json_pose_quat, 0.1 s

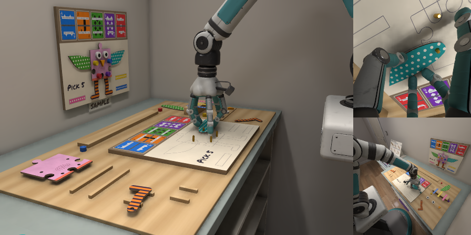R 510 -56 42, 0 0 -100, 99 17 0, 37, tips 0 -27 147, 97 -31 141, 15 22 146, -15 22 146, -98 -31 141. Base. Camera 171 903 336, 40 -88 -27, -91 -42 0
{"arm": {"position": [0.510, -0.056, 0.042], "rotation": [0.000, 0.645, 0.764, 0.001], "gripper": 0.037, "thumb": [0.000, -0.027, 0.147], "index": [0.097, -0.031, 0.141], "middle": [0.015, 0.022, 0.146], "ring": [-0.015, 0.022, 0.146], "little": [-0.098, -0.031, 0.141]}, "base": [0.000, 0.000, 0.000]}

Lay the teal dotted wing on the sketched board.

{"arm": {"position": [0.510, -0.056, 0.036], "rotation": [0.001, 0.645, 0.764, 0.001], "gripper": 0.022, "thumb": [0.000, -0.023, 0.145], "index": [0.098, -0.032, 0.141], "middle": [0.014, 0.019, 0.145], "ring": [-0.015, 0.019, 0.145], "little": [-0.098, -0.032, 0.140]}}
